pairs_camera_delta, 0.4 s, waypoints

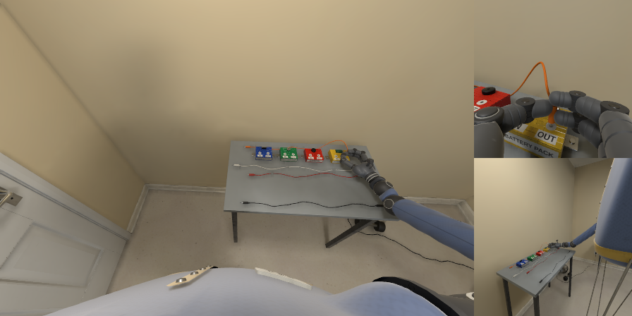R 626 -33 1065, -25 -68 69, 97 -22 13, 0, tips 0 -12 160, 15 4 159, -15 12 162. Base. Camera 900, -1 -61 -80

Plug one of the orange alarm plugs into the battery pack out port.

position x=+1 y=+9 z=+8 rotation rx=-0.1 ry=+0.1 rz=-0.1 thumb thumb_x=+0 thumb_y=+25 thumb_z=-21 index index_x=+0 index_y=-16 index_z=-12 middle middle_x=+0 middle_y=-25 middle_z=-17 | base forward=+0 left=+0 turn_left=+0.0
